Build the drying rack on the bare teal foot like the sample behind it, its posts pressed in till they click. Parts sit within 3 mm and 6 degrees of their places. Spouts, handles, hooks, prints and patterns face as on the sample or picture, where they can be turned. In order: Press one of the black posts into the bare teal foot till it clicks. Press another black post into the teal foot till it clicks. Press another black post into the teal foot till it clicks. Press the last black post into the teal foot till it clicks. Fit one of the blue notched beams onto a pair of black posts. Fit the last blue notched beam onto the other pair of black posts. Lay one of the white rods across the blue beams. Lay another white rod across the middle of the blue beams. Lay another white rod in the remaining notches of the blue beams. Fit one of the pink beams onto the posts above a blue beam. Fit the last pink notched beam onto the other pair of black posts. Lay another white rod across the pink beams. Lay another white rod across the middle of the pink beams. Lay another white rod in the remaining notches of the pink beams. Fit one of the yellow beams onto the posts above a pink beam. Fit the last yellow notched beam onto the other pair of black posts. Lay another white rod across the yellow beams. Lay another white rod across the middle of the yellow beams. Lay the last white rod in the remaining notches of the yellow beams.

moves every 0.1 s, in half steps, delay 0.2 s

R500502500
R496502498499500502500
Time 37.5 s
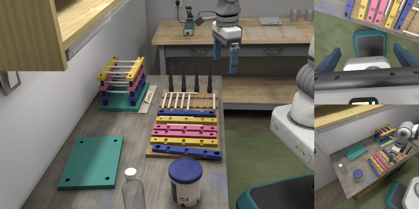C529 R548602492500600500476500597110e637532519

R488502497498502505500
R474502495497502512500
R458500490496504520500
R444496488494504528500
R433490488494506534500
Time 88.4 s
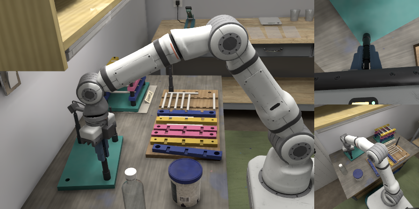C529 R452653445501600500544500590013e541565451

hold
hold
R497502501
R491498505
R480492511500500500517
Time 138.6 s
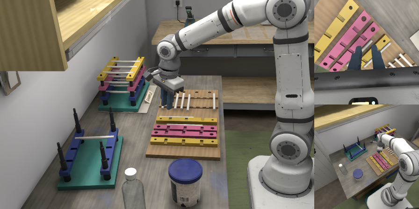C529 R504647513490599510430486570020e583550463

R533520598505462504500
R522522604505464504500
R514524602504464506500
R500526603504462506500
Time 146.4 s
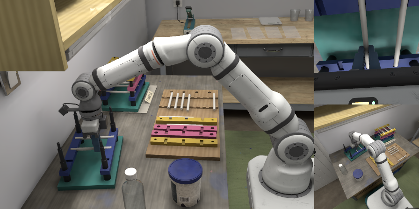C529 R442663470501600500500500600008e530574462

hold
hold
hold
R500498500
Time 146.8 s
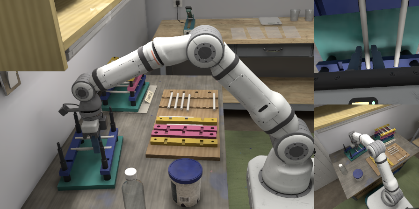C529 R442664470501600500500500600019e529574462

R500490500
R502480501500500500503
R508476501
R520478504500502500500
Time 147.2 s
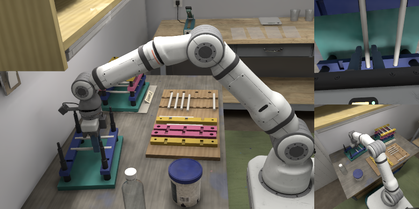C529 R442661470501600500500500600021e530573462

R542482514500510500500
R563486526499516502500
R573492537500526500500
R575498544500534500500
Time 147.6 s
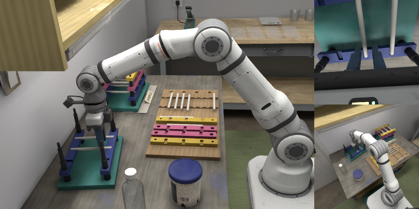C529 R450657473501600500506500600022e538568462

R570500549500538500500
R565500551500540500500
R560500553501540498500
R557502554501540498500
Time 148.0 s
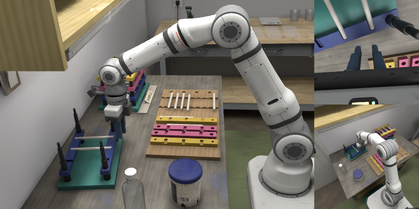C529 R465656483500600500532500595022e549561465

R557502558500540500500
R555504559500538500500
R551504562500538500500
R549504561501540498500
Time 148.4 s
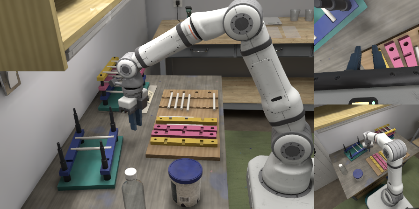C529 R477656495500600499558500582022e557558468

R549504563501540498500
R546506564502538501500
R544506568502538501500
R544504568500540500500
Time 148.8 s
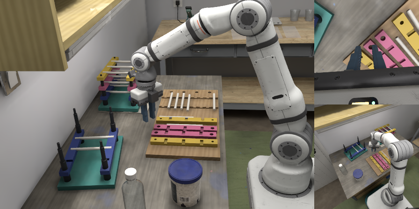C529 R487657508500600500578500562022e562556471

R542506569500540500500
R537508569500540500500
R534508572501538498500
R533508574501538498500
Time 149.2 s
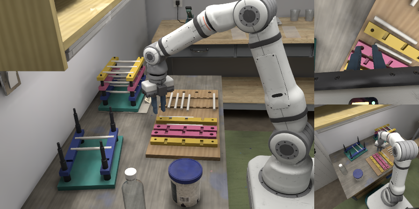C529 R495657522500600500593501537022e565556476

R531508573500540500500
R526510575502540501500
R522512580502538501500
R517512584501536498500
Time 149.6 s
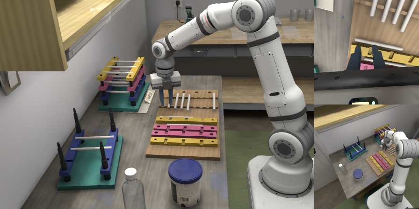C529 R502659537500600500600500510022e565558482

R510512585500530500500
R502514580500522500500
R498512558
R495510537503504499500
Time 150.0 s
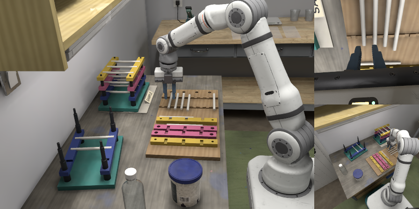C529 R504661554500600499599500488022e561562492

R495504517
R498502505500500500500
hold
hold
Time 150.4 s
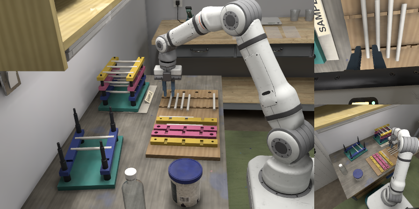C529 R503662559500600500599500486022e560564496

R500514500
R502526501
R502542501
R501548498
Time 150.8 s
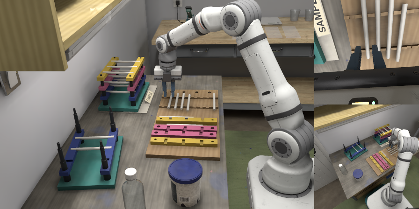C529 R503664560500600500599500486022e559565496

R500544500
R500530500
hold
R500506500
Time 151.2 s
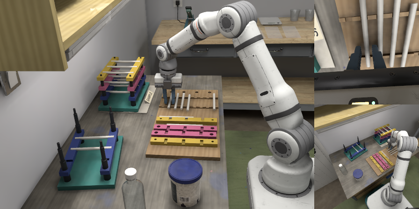C529 R504672559500600500599500486022e557567499

hold
R500504500500502500478
hold
R500502500500500500500
R500502500
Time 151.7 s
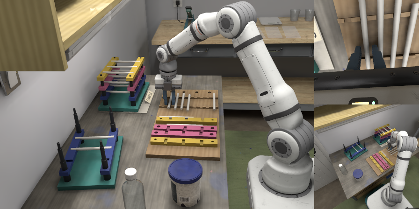C529 R504673559500600500599500485016e557567499

hold
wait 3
R500490500
R501476498
R504454491500498500500
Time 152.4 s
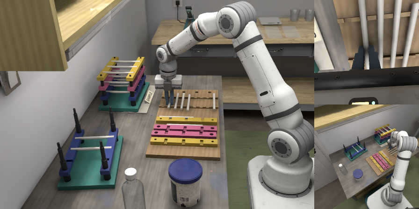C529 R504673559500600500599500486009e557567498

R505440478500496500500
R503428453500488500500
R502426431500478500500
R495432417500468500500
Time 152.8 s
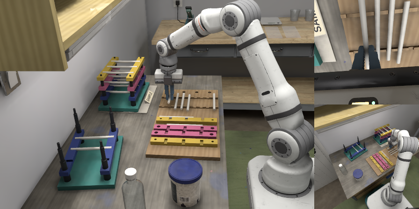C529 R504662556500600500599500488009e562562492

R490440415500464500500
R483450414498462499500
R480454412498460499500
R473460412500460500500
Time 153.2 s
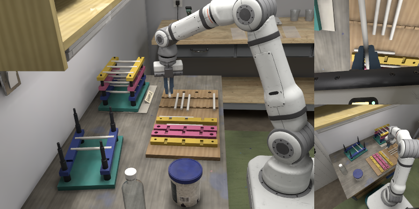C529 R503648540500600501599500511009e568556479

R470462410500460500500
R466468408498462499500
R463472410498462499500
R458476412500460500500
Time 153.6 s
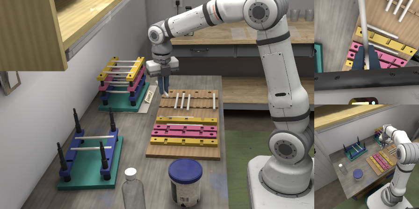C529 R497639521500600501592500539009e572553470

R456478411499460502500
R454484412497460501500
R451488413498462499500
R448494414500462500500
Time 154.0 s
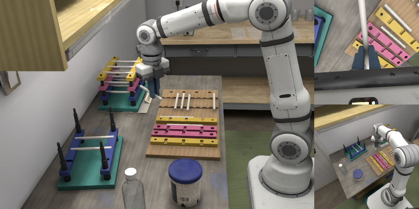C529 R488634502500600500578500563009e571553465

R444498414500460500500
R443504416498460499500
R440510419498460499500
R436518422499462502500
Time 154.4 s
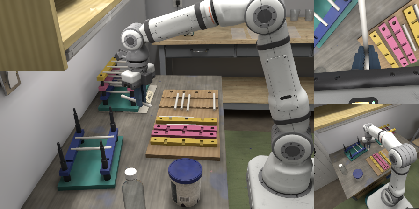C529 R477632484501600501556499583009e564554462

R435526425499462502500
R434536432499460502500
R432544437500460500500
R431556443500464500500
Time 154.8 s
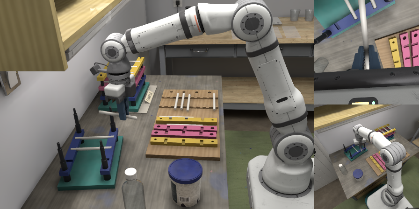C529 R464636468501600500531499595009e553558459

R430568451500466500500
R437572464499474502500
R448566475499484502500
R464552486
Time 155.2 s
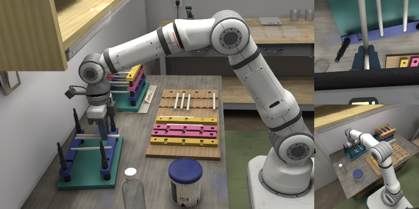C529 R449648457501600501506499600009e538567456

R478534495499498502500
R492516499
R497506501
hold
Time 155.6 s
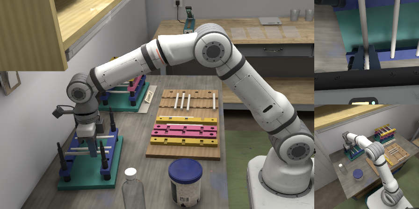C529 R443657454500600500501500600009e532571455

R500502500
hold
R500510500
R500520500
R500526500
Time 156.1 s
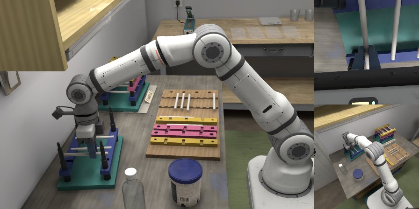C529 R442657454500600500501500600009e532572455

R500528500
R500526500
R500520500
R500510500
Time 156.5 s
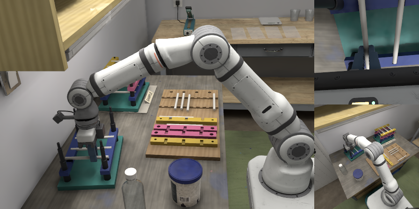C529 R442663454500600500501500600009e531573455

hold
R500504500
hold
R500504500500500500511
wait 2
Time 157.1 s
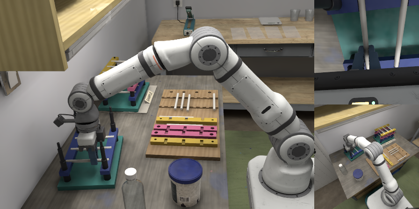C529 R442664454500600500501500600009e530573455

hold
R500500500
R500490500
R502478501500500500487
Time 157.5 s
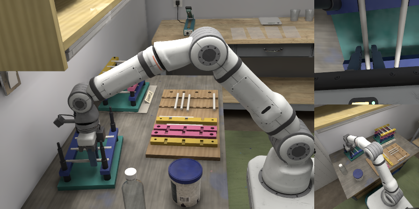C529 R442664454500600500501500600020e530573455

R507462503
R517452510
R541454525500500504500
R565466540499502506500
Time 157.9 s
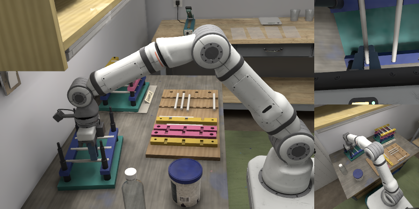C529 R444657455500600500501500600003e533570455

R583476550500504509500
R590488553500504509500
R594498555500504511500
R595502557500506511500
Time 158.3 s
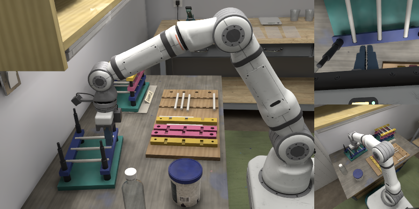C529 R459651465494600500503500600003e550560459

R595506557501506512500
R594508555502504510500
R594510555502504510500
R593510556501506512500
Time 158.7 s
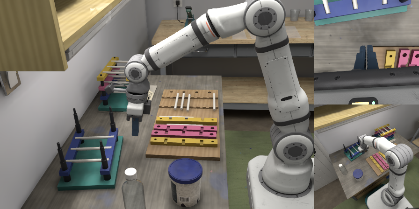C529 R479652476485599501506500600003e570552460

R593512556501506512500
R593514556502504510500
R591516556502504510500
R591518556502504510500
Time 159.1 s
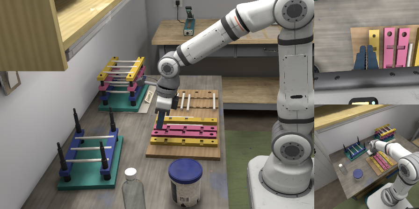C529 R499654488477597502510500600003e588549458

R590520557502506510500
R589520557500504509500
R580520551501504507500
R568518543
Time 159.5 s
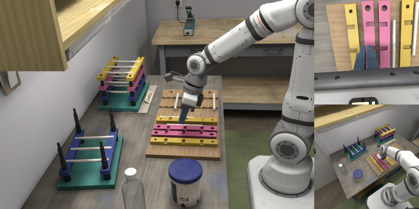C529 R518657499470595504513501599003e599549453

R547516532
R529512519500500500500
R513508510
hold
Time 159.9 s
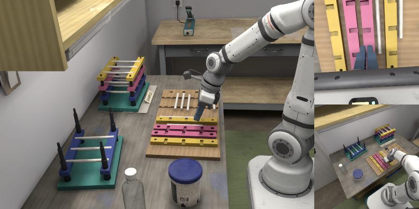C529 R529660506468595504514501599003e601549450

hold
R498502499
R498504499
R490510502
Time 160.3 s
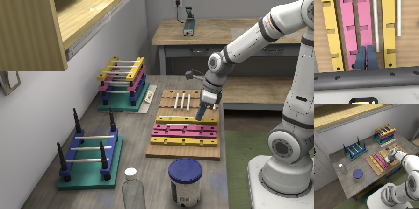C529 R529660507468595504514500599003e601549450

R482520505
R482534507
R488544503
R495540502
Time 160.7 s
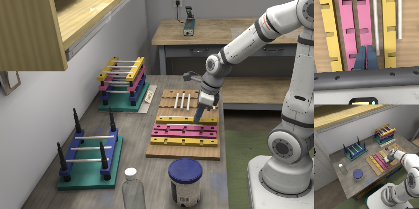C529 R526663508468595504514500599003e597549454

R497530501
R501516503
R501510507
R502510510
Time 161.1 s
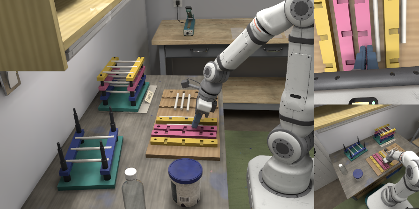C529 R526668508468595504514500599003e593549458

R501510512
R501502507
R499492502500500500540
R490480487
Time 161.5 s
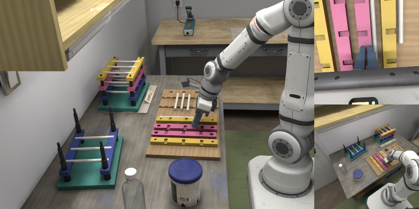C529 R526668510468595504514500599003e593549458

R482472470
R474476456
R468482449
R474488456
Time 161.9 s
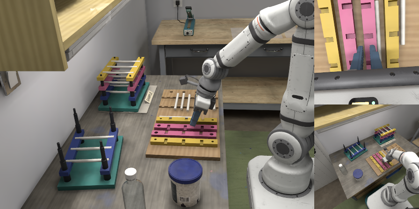C529 R523663504468595505514500599022e597549454

R482494470
hold
R497502497
hold
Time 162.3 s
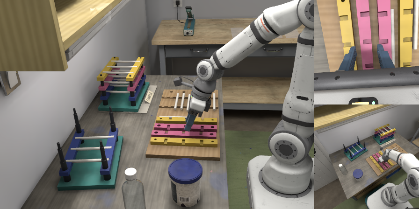C529 R519661498468595505514500599043e599549453

hold
R497512501500500500493
R493524501
R488540501
R486546502
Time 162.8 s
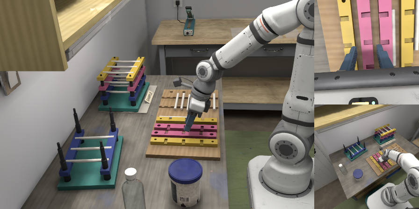C529 R518663498468595504514500599036e597549455

R486540502
R490528502
R496516500
hold
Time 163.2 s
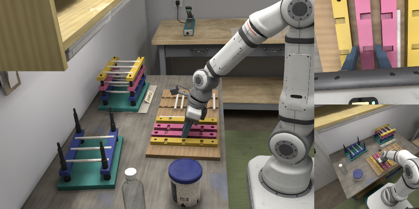C529 R515671498468595504514500599036e589549460

hold
R500502500500500500464
hold
hold
hold
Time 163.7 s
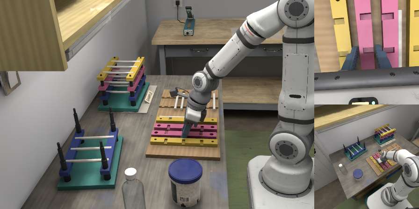C529 R515672498468595505514500599033e589549460

hold
hold
R503490499
R504478500
R504468500
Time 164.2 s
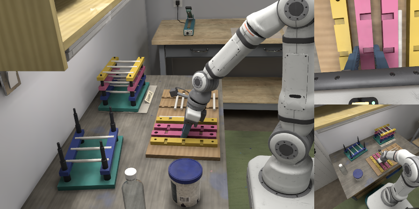C529 R515671498468595504514500599028e589549459

R501466498500502500500
R487466494499508502500
R471468487499516502500
R451462483500526504500
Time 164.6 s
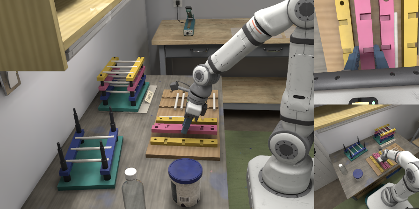C529 R515664498468594505516500599028e595549456

R439450480499532506500
R434442477499536506500
R429440477498538504500
R427440477498538504500
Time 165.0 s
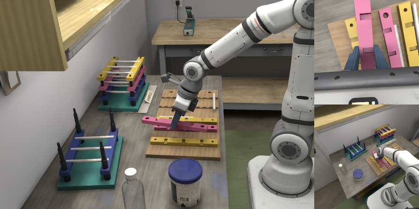C529 R503654494467593512537501593028e596549455

R425440478499540502500
R422446479501540503500
R419452480501540503500
R418460479503540503500
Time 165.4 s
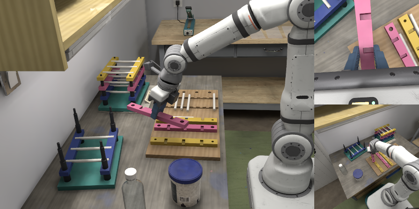C529 R487641489470593522561501579028e589549457

R414466477504538502500
R408476477504538502500
R405484478504538502500
R403490477501538503500
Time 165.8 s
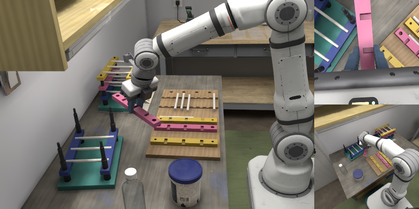C529 R469633485477592531581500559028e572552458

R399496475501538503500
R398500474499536502500
R396504474497536501500
R397504472496536500500
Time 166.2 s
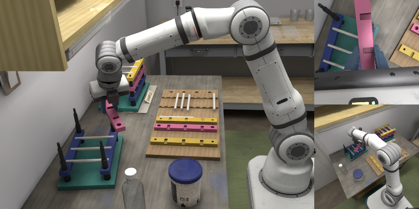C529 R449632480486592537594500535028e549560456

R399504471494534499500
R408502470492530499500
R424500473493526501500
R448500479495520502500
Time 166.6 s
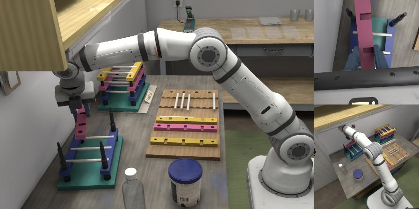C529 R428633474497593536599499511028e524579454

R469498486497512501500
R487498494
R496500498498502499500
hold
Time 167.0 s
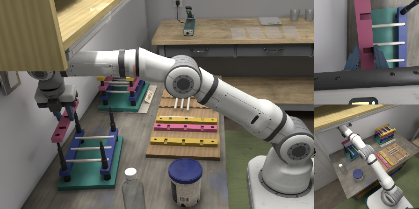C529 R420633470500594533600500501028e513593453

R500500500500500500500
R501504498
R501514498
R500528500
